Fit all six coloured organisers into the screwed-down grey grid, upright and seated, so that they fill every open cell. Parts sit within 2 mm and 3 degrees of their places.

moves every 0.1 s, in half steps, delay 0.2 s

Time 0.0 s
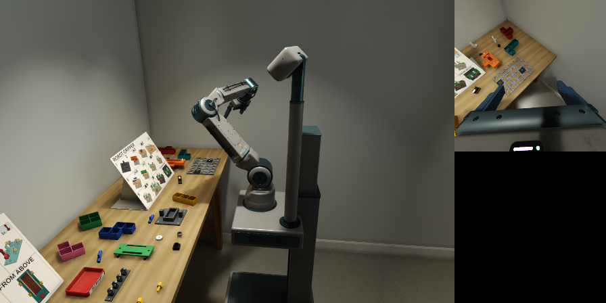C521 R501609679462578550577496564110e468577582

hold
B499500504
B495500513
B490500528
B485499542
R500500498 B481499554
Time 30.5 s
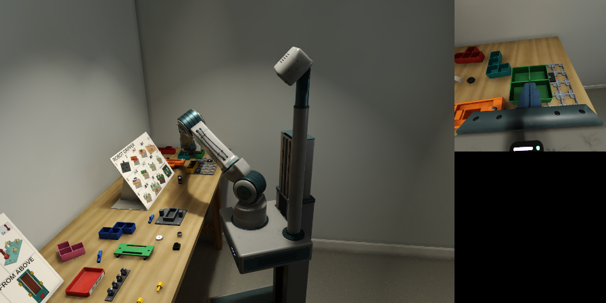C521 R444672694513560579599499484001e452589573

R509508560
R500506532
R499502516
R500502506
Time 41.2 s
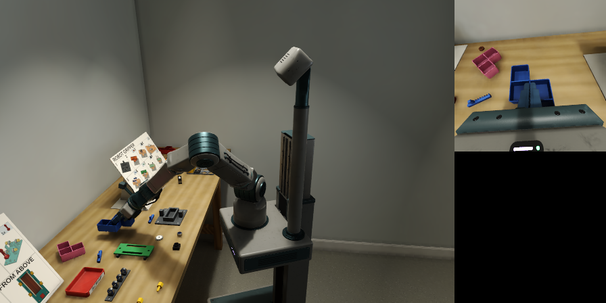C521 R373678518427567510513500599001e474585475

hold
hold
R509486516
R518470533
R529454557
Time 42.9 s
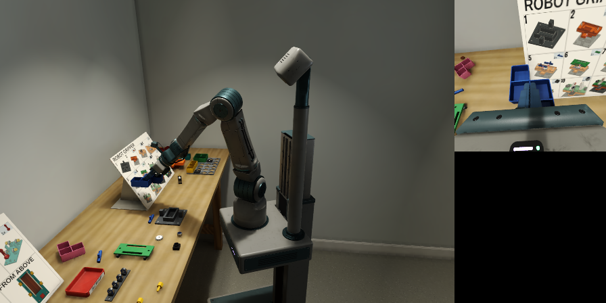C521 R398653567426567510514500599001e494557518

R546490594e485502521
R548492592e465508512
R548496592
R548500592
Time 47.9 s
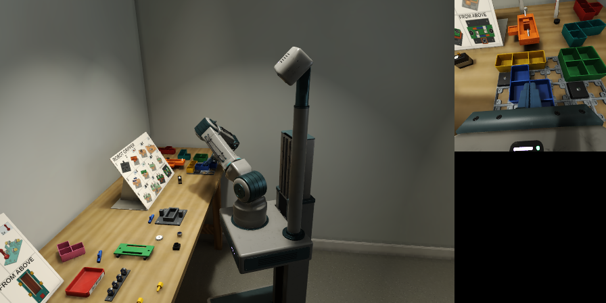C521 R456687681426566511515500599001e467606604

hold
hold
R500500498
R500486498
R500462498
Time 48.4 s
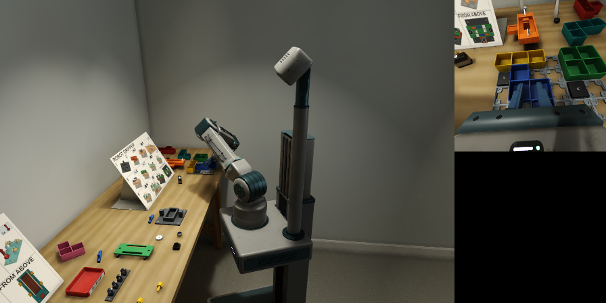C521 R456688681426566511515500599026e467607604

R483452481500504498500
R454462448500510498500
R428476421500514498500e446444410
R424482413500514496500e447446400
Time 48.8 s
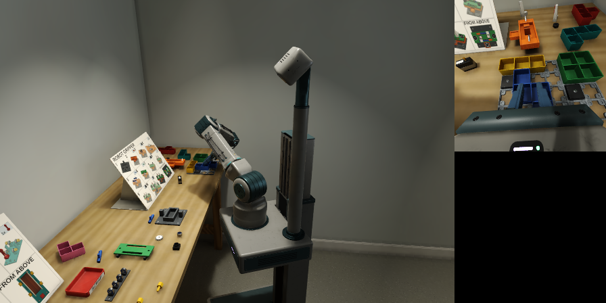C521 R453681678427567513517500599026e464598596

R428484413498516496500e457448396
R432484411498516496500
R432484409498516496500
R432484409498516496500
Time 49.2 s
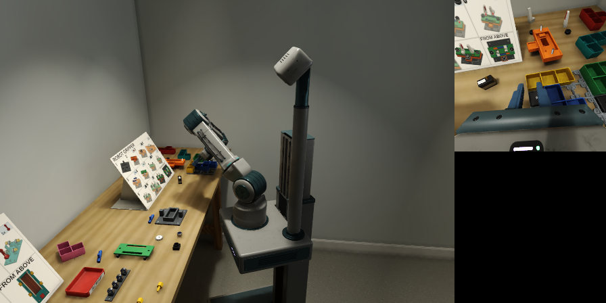C521 R439677662430568520527500596026e456590580

R434484407498516496500e495456388
R437484405498516496500e503460388
R439484405498518496500
R441484405498518496500
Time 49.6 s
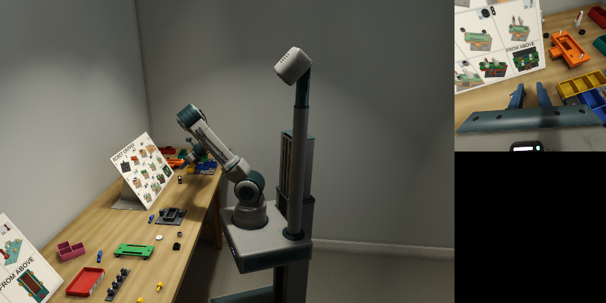C521 R425674642435571527538500592026e454579556

R443484403498518496500
R445484400498518496500
R449486398498516498500
R451486396498516498500
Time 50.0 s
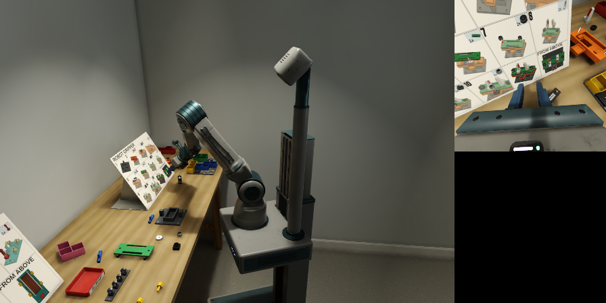C521 R412671621441573534550500586026e459571534

R457488404498516496500
R466490422498514498500
R473494435498510498500
R475496439498508498500
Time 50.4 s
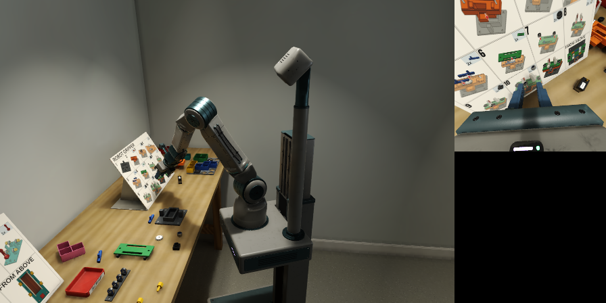C521 R402668599447575540561500579026e470565521

R477492445500508500500e541476552
R480492449500508500500e530484543
R480492453498508500500e515494515
R479498443498506498500
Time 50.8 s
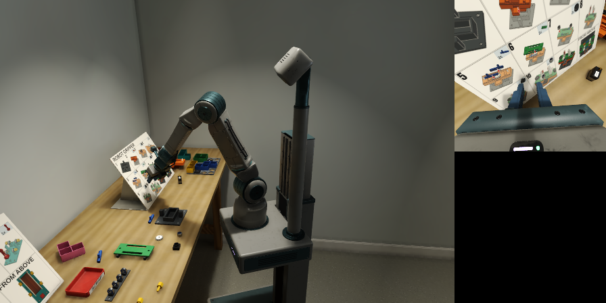C521 R397666585451576543566500575026e479560526

R472496425498508498500
R466494406498512498500
R463494392498514498500
R461496388498512498500
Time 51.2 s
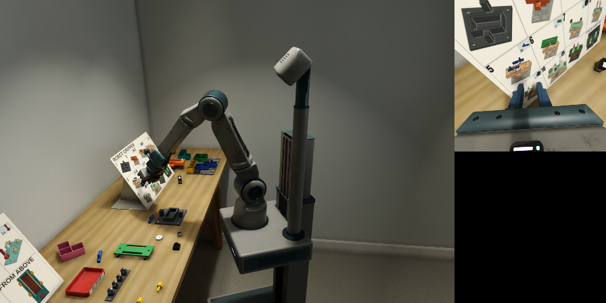C521 R392665573454576546571500571026e480560526

R461498390498510500500
R459500392498510500500
R457502392500508500500
R455504392500506500500
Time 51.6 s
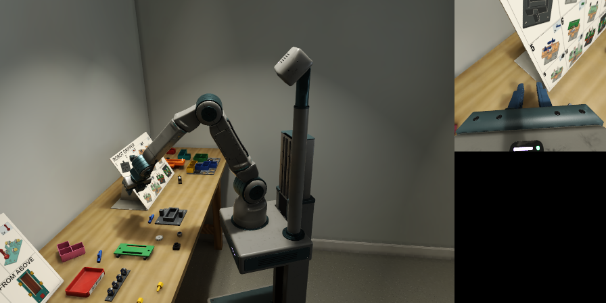C521 R383664546460577549578500563026e474564517

R453506392500504500500
R449508394
R447510398
R443512399
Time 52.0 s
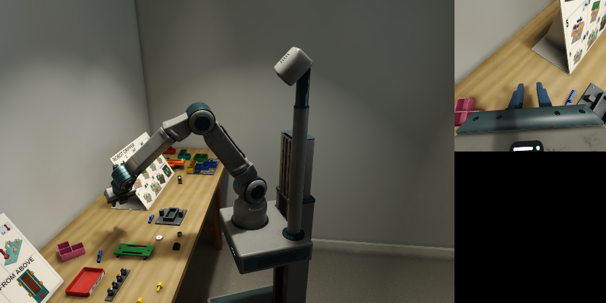C521 R373665523463578551580499560026e466571507

R441516401500500502500
R439518403
R437522403
R438526409502498502500
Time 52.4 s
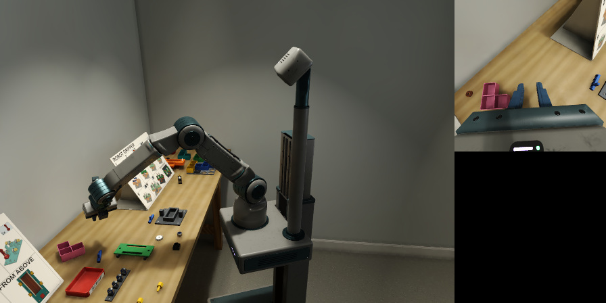C521 R363667504463577551581499559026e458580499

R446526426
R459522446
R477512469
R489506486
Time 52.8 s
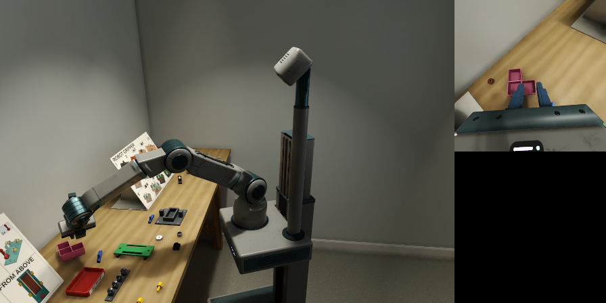C521 R350673485462577552580499560026e447597490

R496502496
hold
hold
hold
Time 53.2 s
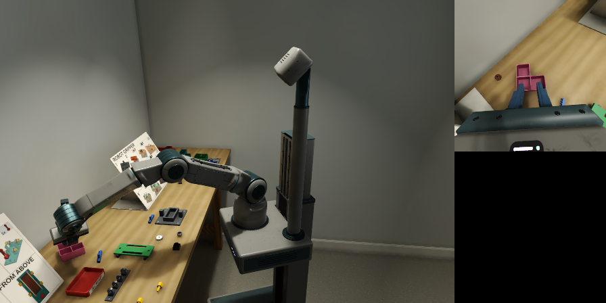C521 R347675480462577552580499560026e444603488

R500498500
hold
R496508506
R487526519e492514498
R481542527500502500500
R483546525
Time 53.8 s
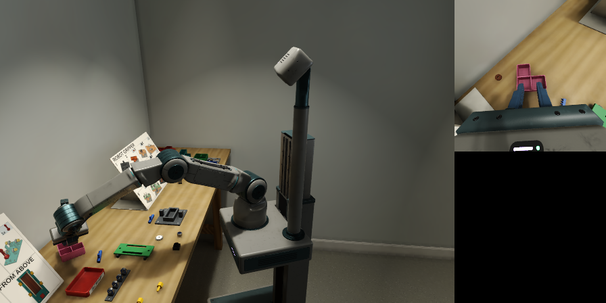C521 R346676481462577552580500560026e443605488

R487542519
R494536510
R498528502
R500518500
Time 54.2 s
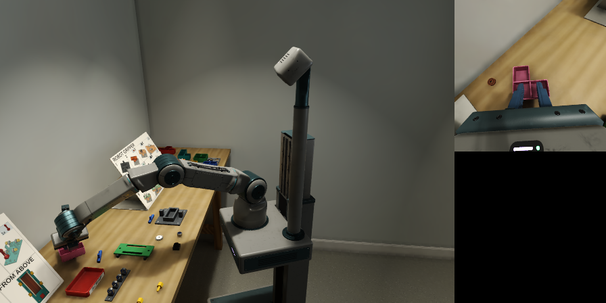C521 R343686486462577552581500559026e440609488

R500510500
hold
hold
R500498500500500500474
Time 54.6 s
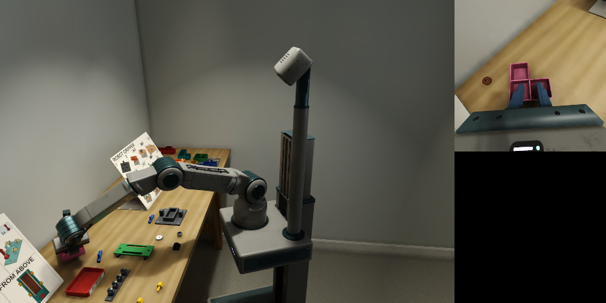C521 R342689486462577552581500559026e440611488

hold
R500500500
hold
R500500500
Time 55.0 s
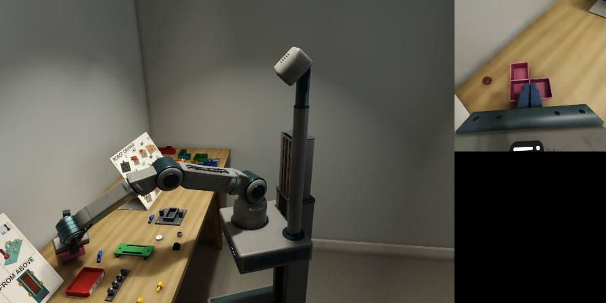C521 R342689486462577552581500559001e440611488

R500492500
R500480500
R500464502
R500456502
R500456500e503480516
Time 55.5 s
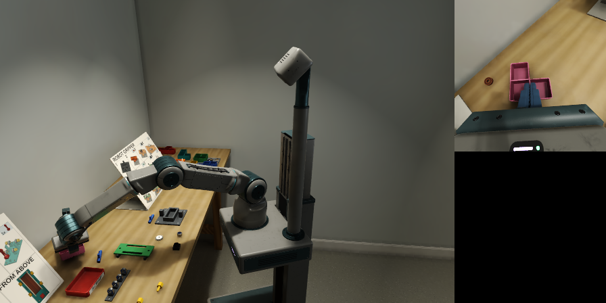C521 R342686486462577552581500559001e440610488

R500460500
R500476502
hold
hold
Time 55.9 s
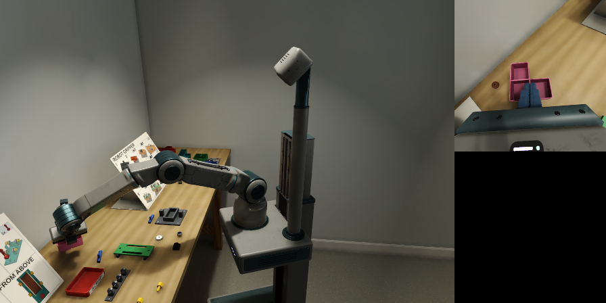C521 R342677486462577552581500559001e441606491

hold
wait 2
R507478512500498502500
R513452527502494504500
R520424547506492506500
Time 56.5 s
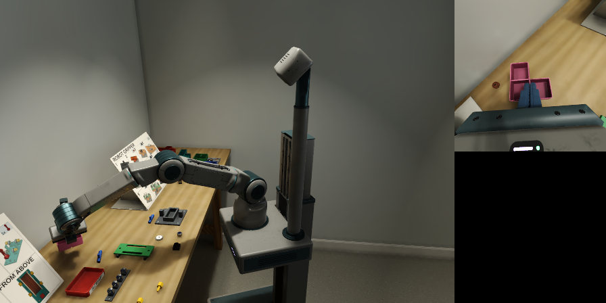C521 R342677486462577552581500559001e441605491

R527412559508490506500
R531410571508486506500
R536412580508486508500
R538420584508486510500
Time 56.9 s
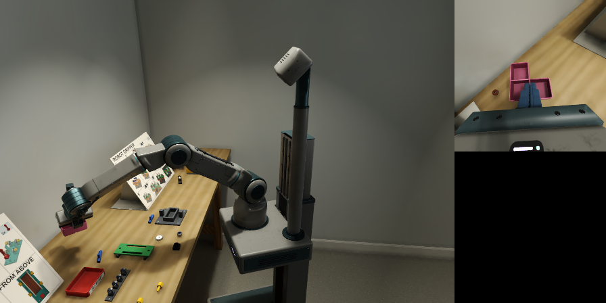C521 R346663495456573552577500564001e449590496

R540426584510484510500
R542430588510484508500
R544432590508484508500
R544436592508484510500
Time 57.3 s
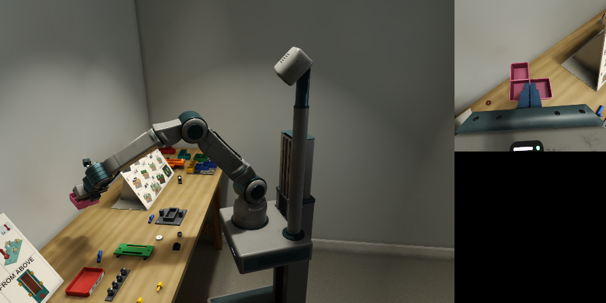C521 R355644515444565551567500574001e468569509

R546442594508484510500
R548448594506484508500
R551452596506484508500
R553456598506484508500
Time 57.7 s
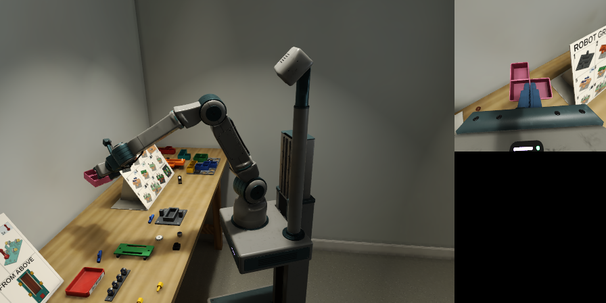C521 R364632532435559547559500581001e481560518

R555462598504484508500
R557468599504486506500
R559472599502486506500
R561480599502486504500
